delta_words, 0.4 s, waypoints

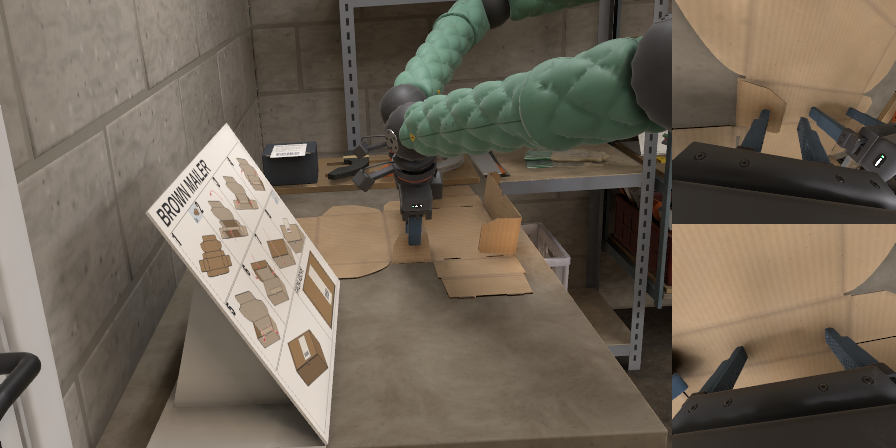R 108 448 1329, 0 100 0, 0 0 100, 109. L 104 419 1187, 1 89 45, 0 -45 89, 40. Base. Camera 463, -2 32 95, 100 6 0

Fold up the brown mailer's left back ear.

R right 2 down 10 tipright 1 open 1 L down 18 away 10 tipnear 6 B500500500
